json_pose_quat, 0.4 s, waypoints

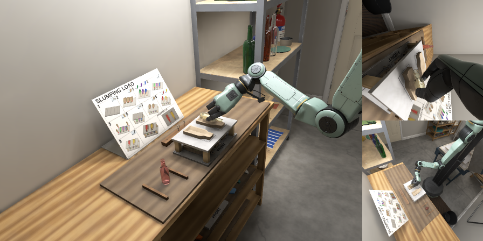R 639 -108 135, 72 -7 -69, 10 99 0, 13, tips 20 34 149, 20 79 150, 8 54 75, -14 52 68. Base. Camera 218 786 697, 47 -72 -50, -86 -50 -10
{"arm": {"position": [0.639, -0.108, 0.135], "rotation": [0.391, 0.048, 0.919, -0.018], "gripper": 0.013, "thumb": [0.020, 0.034, 0.149], "index": [0.020, 0.079, 0.150], "middle": [0.008, 0.054, 0.075], "ring": [-0.014, 0.052, 0.068]}, "base": [0.000, 0.000, 0.000]}

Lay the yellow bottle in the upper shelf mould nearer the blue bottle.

{"arm": {"position": [0.640, -0.109, 0.127], "rotation": [0.393, 0.046, 0.918, -0.022], "gripper": 0.000, "thumb": [0.020, 0.048, 0.145], "index": [0.022, 0.065, 0.146], "middle": [0.008, 0.053, 0.076]}}
